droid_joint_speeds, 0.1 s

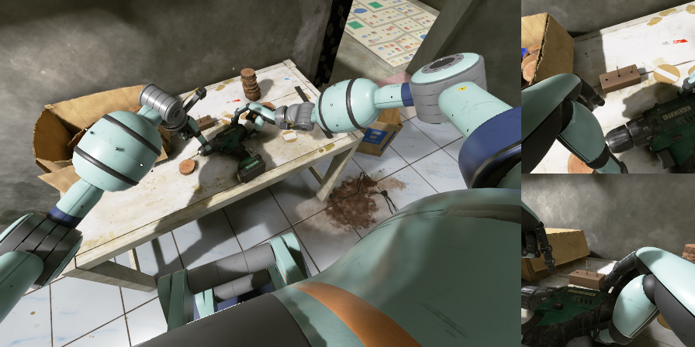R joints 70 39 -115 72 -123 -22 -120, 619 -129 38, 9 69 -72, 89 27 37, 42, tips 15 14 124, 24 72 126, 6 71 126, -10 43 55. L joints 46 12 -54 85 26 -85 76, 584 2 71, -17 -33 -93, -91 -31 28, 72, tips 15 13 123, 15 -105 124, 7 -43 74, -10 -40 66. Torso joints 185. Camera 111 -23 596, 49 -17 -85, -33 -95 0

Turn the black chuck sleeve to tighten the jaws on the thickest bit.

[0.00, 0.00, 0.00, 0.00, 0.00, 0.00, 0.00, 0.72, 0.000, 0.000, 0.000, 0.000, 0.000, 0.000, 0.000, 0.000, 0.000, 0.000, 0.000, 0.000, -0.01, 0.00, 0.00, -0.03, -0.01, 0.03, -0.01, 0.30, -0.003, -0.032, 0.004, -0.003, 0.092, 0.020, 0.000, 0.000, 0.000, 0.000, 0.000, 0.000, 0.000]
